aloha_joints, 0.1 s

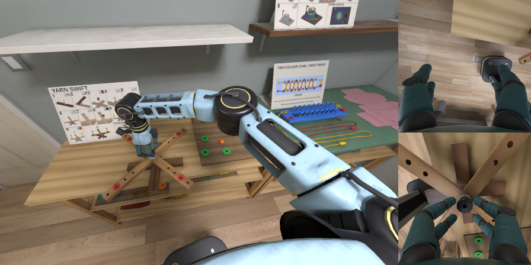R joints 94 -3 -103 59 -79 81 -100, 514 60 128, 0 0 -100, 95 -32 -1, 29, tips 19 -23 131, 19 23 131, -19 23 131, -19 -23 131. L joints 111 80 -92 83 -89 109 -87, 431 517 283, 0 0 -100, 0 -100 0, 112, tips 19 66 131, 19 -66 131, -19 -66 131, -19 66 131. Torso joints 691. Base. Head -19 46. Camera 130 -24 592, 65 -23 -73, -33 -94 0
[1.945, 1.401, -1.612, 1.451, -1.548, 1.903, -1.518, 1.00, 0.019, 0.066, 0.131, 0.019, -0.066, 0.131, -0.019, -0.066, 0.131, -0.019, 0.066, 0.131, 1.644, -0.057, -1.797, 1.032, -1.383, 1.407, -1.752, 0.26, 0.019, -0.023, 0.131, 0.019, 0.023, 0.131, -0.019, 0.023, 0.131, -0.019, -0.023, 0.131, 0.691, 0.000, 0.000, 0.000, -0.338, 0.811]

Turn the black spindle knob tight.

[1.944, 1.402, -1.612, 1.451, -1.548, 1.902, -1.520, 1.00, 0.019, 0.066, 0.131, 0.019, -0.066, 0.131, -0.019, -0.066, 0.131, -0.019, 0.066, 0.131, 1.625, -0.063, -1.809, 1.023, -1.394, 1.389, -1.753, 0.26, 0.019, -0.023, 0.131, 0.019, 0.023, 0.131, -0.019, 0.023, 0.131, -0.019, -0.022, 0.131, 0.691, 0.000, 0.000, 0.000, -0.339, 0.811]
